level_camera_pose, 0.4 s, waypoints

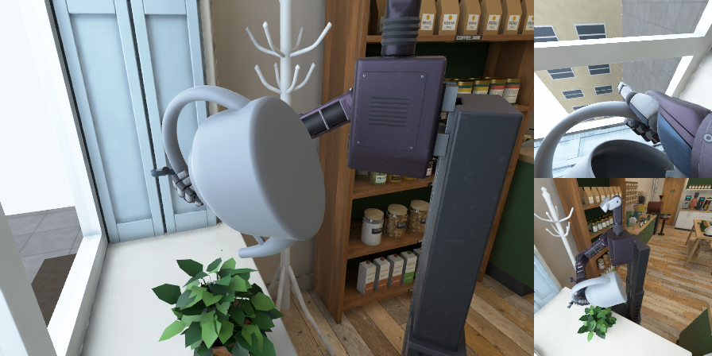R -140 183 492, 8 -59 -80, -75 50 -43, 0, tips 55 80 67, 17 31 57, 5 33 54, -8 32 50, -18 32 50. Camera 657, -1 37 93, 100 2 0
R465546373508441420425550457000t500500500i500500500m500500500r500500500l500500500

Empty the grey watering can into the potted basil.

R464546373504440420426552457000t499501501i501501496m501503497r499502498l500501498
